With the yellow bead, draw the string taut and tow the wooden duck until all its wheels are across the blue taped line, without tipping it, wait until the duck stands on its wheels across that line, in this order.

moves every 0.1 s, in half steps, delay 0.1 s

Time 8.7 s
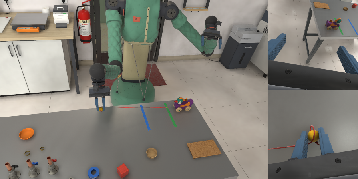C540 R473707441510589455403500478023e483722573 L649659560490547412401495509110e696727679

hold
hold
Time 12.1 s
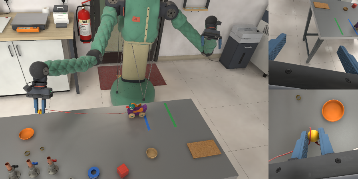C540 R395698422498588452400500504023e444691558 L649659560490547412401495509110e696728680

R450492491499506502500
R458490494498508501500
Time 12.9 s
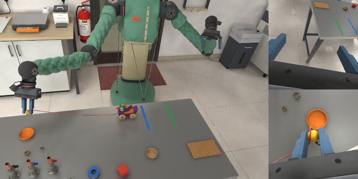C540 R385697419495588452401500511023e437683557 L649659560490547412401495509110e696728680

hold
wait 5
R508502502
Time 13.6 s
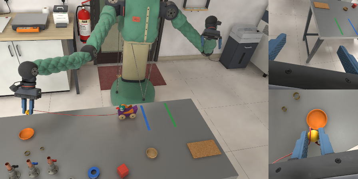C540 R385697419495588452401500511023e437683557 L649659560490547412401495509110e696728680

R518508501
R537518501
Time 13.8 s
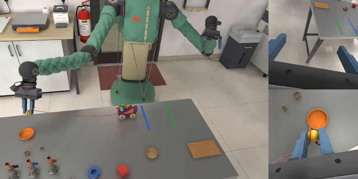C540 R387698419495588452401500511023e438685557 L649659560490547412401495509110e696728680

R550526500
R567538499
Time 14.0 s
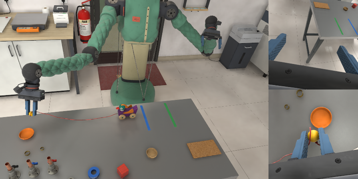C540 R392700419495587452401500511023e442688557 L649659560490547412401495509110e696728680

R573548499
R571552500
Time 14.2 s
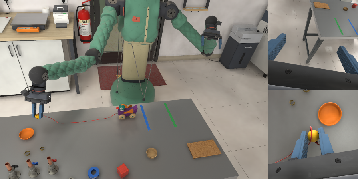C540 R399705419495587452401500511023e447693558 L649659560490547412401495509110e696728680

R565556500
R552554501
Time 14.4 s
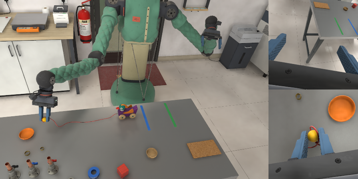C540 R406711419495587452401500511023e451697559 L649659560490547412401495509110e696728680

R539552501
R525542501
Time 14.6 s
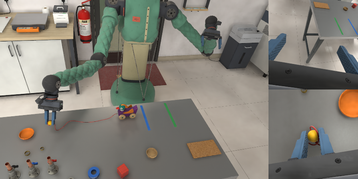C540 R411717419495588452401500511023e454701561 L649659560490547412401495509110e696728680

R516538503
R506526502
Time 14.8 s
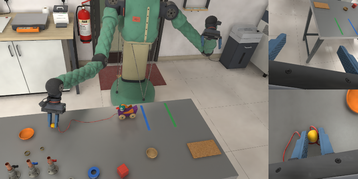C540 R413721419495588452401500511023e455703561 L649659560490547412401495509110e696728680

R501518502
hold
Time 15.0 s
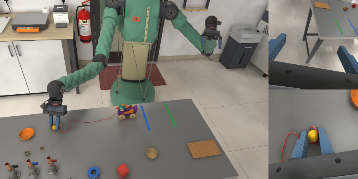C540 R413723418495588452401500511023e455703562 L649659560490547412401495509110e696728680

R499502504
R499498502
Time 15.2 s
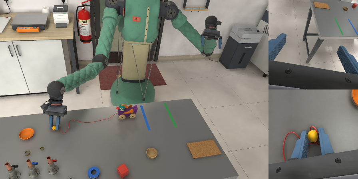C540 R413724419495588452401500511023e455704562 L649659560490547412401495509110e696728680

hold
hold
R499498502500502500527
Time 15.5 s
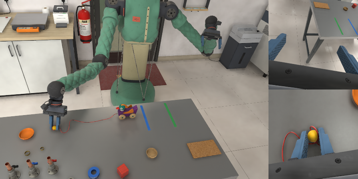C540 R413724419495588452401500511023e455704562 L649659560490547412401495509110e696728680

hold
hold
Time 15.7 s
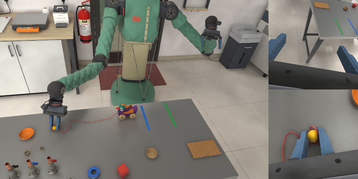C540 R413724419494588452401500511044e456704562 L649659560490547412401495509110e696728680

hold
R497492503
